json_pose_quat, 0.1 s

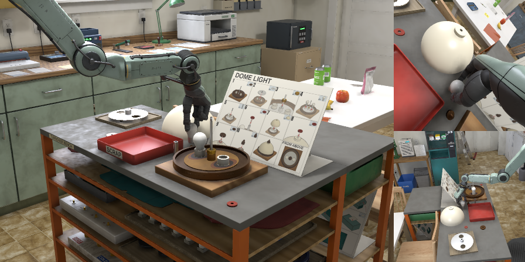R 681 114 73, -20 -18 -96, 73 63 -26, 22, tips 20 27 149, 20 83 150, 8 54 76, -13 52 67. Base. Camera 147 -1456 606, 32 90 -31, 94 -33 -1
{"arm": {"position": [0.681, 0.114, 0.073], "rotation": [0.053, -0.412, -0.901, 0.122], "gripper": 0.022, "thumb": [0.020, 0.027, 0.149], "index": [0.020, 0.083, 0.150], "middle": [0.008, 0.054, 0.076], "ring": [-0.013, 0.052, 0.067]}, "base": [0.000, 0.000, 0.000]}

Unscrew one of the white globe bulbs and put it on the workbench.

{"arm": {"position": [0.682, 0.114, 0.071], "rotation": [0.053, -0.412, -0.902, 0.121], "gripper": 0.007, "thumb": [0.021, 0.039, 0.147], "index": [0.022, 0.070, 0.147]}}
